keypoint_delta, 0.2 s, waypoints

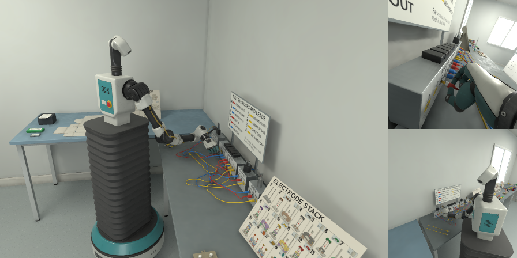R 201 803 1547, 48 84 -24, 18 -36 -92, 2, tips 20 34 106, 18 56 109, 6 46 63, -10 43 55, -22 42 50. Base. Camera 846, 1 37 93, 100 -4 0

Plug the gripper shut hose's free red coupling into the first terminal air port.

R505496502504498495501501503t500512494i502489494m500500500r500500500l500500500
